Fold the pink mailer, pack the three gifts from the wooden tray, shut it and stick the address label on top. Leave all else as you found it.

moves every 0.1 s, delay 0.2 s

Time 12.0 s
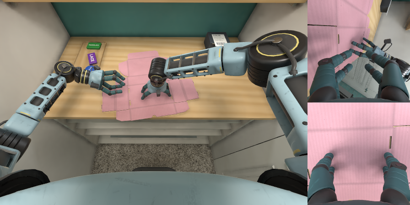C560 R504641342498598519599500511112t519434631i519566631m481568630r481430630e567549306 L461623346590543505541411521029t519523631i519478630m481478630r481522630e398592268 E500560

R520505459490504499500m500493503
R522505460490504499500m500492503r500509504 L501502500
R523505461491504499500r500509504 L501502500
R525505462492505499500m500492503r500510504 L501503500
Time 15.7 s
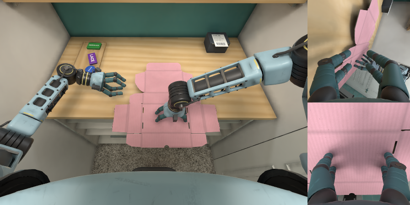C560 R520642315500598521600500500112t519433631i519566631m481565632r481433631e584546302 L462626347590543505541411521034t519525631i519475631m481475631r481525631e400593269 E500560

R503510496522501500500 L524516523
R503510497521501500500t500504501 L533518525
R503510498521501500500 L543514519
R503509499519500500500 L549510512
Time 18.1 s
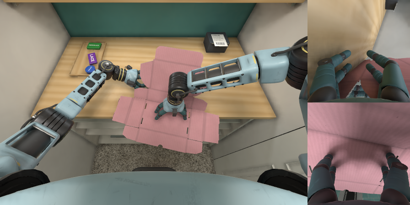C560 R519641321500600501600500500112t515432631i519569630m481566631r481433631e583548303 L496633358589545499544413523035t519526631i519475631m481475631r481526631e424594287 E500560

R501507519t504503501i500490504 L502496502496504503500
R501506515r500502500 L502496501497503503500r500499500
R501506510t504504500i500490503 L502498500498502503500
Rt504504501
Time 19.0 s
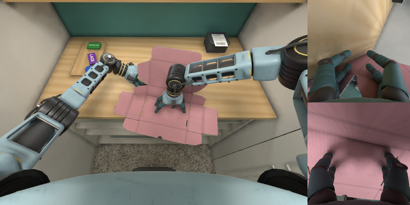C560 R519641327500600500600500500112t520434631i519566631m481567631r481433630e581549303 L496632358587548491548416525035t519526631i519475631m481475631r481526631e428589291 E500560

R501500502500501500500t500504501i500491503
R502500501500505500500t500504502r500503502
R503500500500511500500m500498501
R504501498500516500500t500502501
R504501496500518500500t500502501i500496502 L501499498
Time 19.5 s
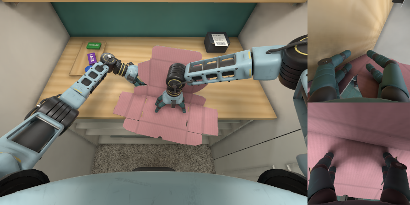C560 R519641327500600500600500495111t520435632i519562632m481566631r481434631e582548302 L496632358587548491549416525035t519526631i519475631m481475631r481526631e428589290 E500560

R503501496500514500500t499501500m500499500
R502502497i500500501r500501500 Lr500499499
R501506498t499500500i500501500m500501500
R501510499t500499500i500502499r500500499
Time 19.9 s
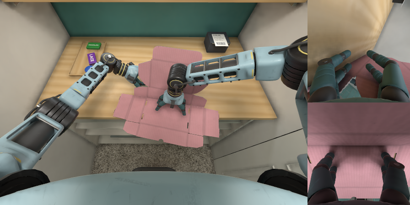C560 R520641326500600500598500479108t519436632i519560634m481565632r481436632e582548302 L496632358587548491549416525035t519526631i519475631m481475631r481525631e427589290 E500560

R501510500500498501500i500503499r500499500
R501510502500494501500t500498500i500503499r500499500 L501500498
R501510505499491501500i500504499m500499499r500498499 Lr500501501
R500509507499488500500t500497499i500504499r500498499e494503502
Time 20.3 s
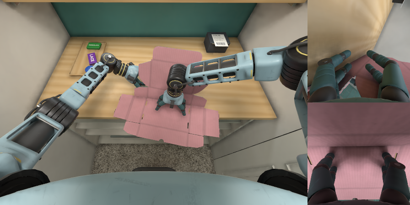C560 R520641327500600501598500481110t519436632i519563632m481567631r481436632e582549303 L496632358587548491549416525035t519526631i519475631m481475631r481524630e428589291 E500560

R499509508499487500500
R498509509499486499500t500496498 L502500501
R498509507498488499500m500498501r500499500 L501500500501499500500
R498508505498491499500t500495498m500497502 L501499499501498501500
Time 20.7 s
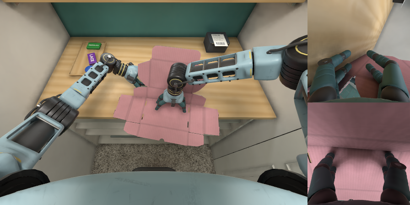C560 R520641330499600502600501494112t519436632i519569630m481568630r481434631e581549303 L496632358587548491548416525035t519526631i519475631m481475631r481526631e428589292 E500560

R499508502498495499500i500497501 L502500499
R500508500498498499500t499495498i500496501m500496502 L505500500501500502500r500501500
R500508500498499499500i500495501
Ri500494502m500495503
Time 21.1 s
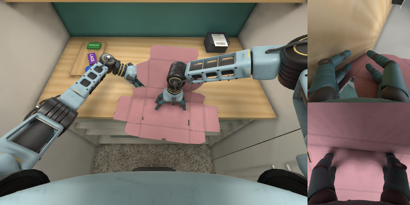C560 R520641331499600502600501498112t518433631i519569630m481569630r481434631e581549303 L496632358588547491548416526035t519526631i519475631m481475631r481525631e428589291 E500560

Ri500494502m500494503
Ri500494503 L503499499502500501500
Rt501500500i500493503m500493503
Rt500501500r500498500
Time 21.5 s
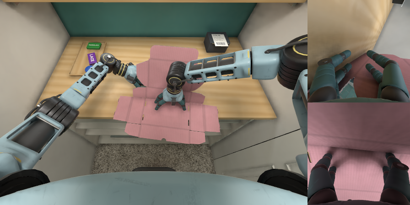C560 R519641330499600501600501498112t518431630i519568630m481568630r481434631e581549303 L496632358588547491548416526035t519526631i519475631m481475631r481525631e428589291 E500560

Rt500501500i500493503m500492503
R500505500i500492503
R500501500t500502501
R501500500499505500500m500492502
R502500500499511500500i500493502m500492502r500499499
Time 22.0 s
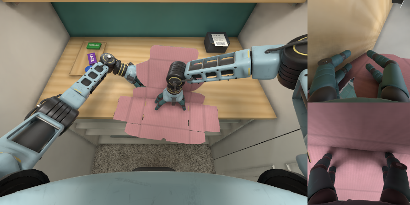C560 R519641330500600501600500499112t518432630i519567631m481567631r481433631e581548303 L496632358588547491548416525035t519526631i519475631m481475631r481525631e428589291 E500560

R503501499499512500500t501502501i500494502m500493502 Lr500501499
hold
R502505498i500497501m500497502r500501500 L502499498501500501500
R501509499i500499500m500498501r500502500
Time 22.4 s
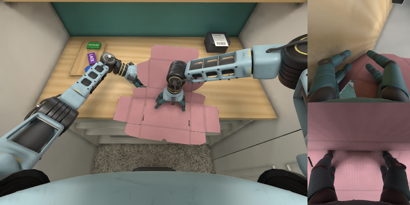C560 R520641330500600501599500488112t519433631i519562632m481563632r481432630e581548302 L496632358587548491548416525035t519526631i519475631m481475631r481525630e428589290 E500560

R501510501499500500500 Lr500502500
R500509504499498501500i500500501m500498501r500502501 L502499499r500502501
R500509507498496501500i500500501m500498501r500502501 L504499499
R500509510498494501500
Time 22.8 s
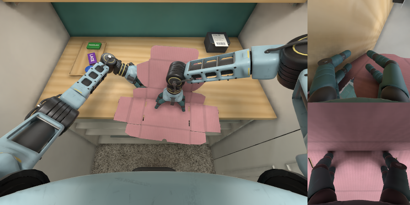C560 R520641331501600502599500489112t519434631i519564632m481565632r481433630e581549303 L496632358587548491548416525035t519526631i519475631m481475631r481525631e428589291 E500560

R499509511498493500500i500499500m500497501 L506499500
R499509512497492500500r500501501 Lr500502500
R499509511497493500500 L507500500502499502500
R499509508497495499500t500498500 L505500500
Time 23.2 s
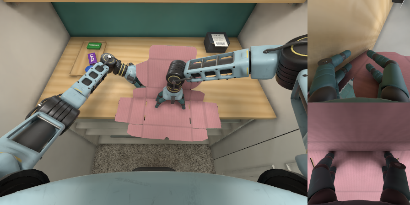C560 R519641334499600503600501497112t519436632i519567631m481568630r481435631e580549304 L496632359588546490547416526035t519526631i519475631m481475631r481526631e429589292 E500560

Rt500498499m500494502r500499500
R500509503496500499500t500498499 Lr500501500
Rt500498499m500493503 L505500499
Rt500498499r500498500
R501509502m500492503
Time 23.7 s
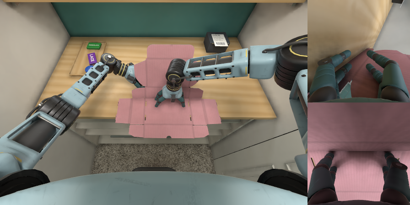C560 R519641335499600503600501500112t519433631i519567631m481568630r481436632e580550304 L497632359588546490547416526035t519526631i519475631m481475631r481526631e429589292 E500560

Ri500496501r500497499
Ri500495502m500491503 Lr500501500
Rt500501501r500497499 L506499499502500503500r500500499
R501508501501500499500m500491504r500496499 L509496496501503506500r500500499
R501506500506501499500m500491504 L513492491498506511500r500501500
R501505499511501498500t500501500m500490504 L516489488497507514500r500501500
R501504499513501499500 L515488487496508515500r500501501
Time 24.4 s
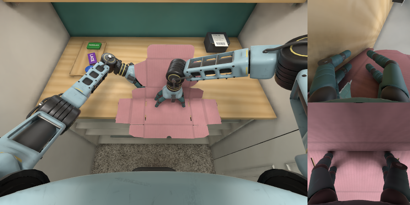C560 R519641335499600508600501500112t519434631i519565631m481567631r481435632e581549303 L498631357586549486551418526035t519526631i519475631m481475631r481525631e430587293 E500560

R501504498514501499500i500501499 L510491491497506512500
R501503498515501500500i500503499r500498499e500495500 L506494495498503508500
R501503497517500500500m500491503 L509496492499502507500m500503499
R500503496520500500500r500500499 L516495486500502509500m500504499
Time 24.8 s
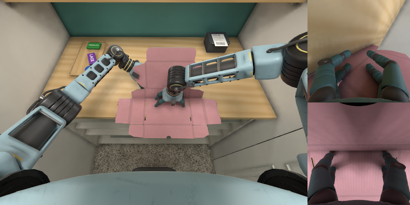C560 R519640334501597524600500499112t519434631i519564632m481566631r481432631e581546303 L502628353577560477564427525035t519526631i519475631m481471632r481526631e431584295 E500560

R500503496521500500500 L516495486500502508500m500505499
R500503496522500500500r500502500 L511497490m500505500
R500504497520500501500 L506499492m500505500r500499500
R500504497518500501500r500504502 L505500490
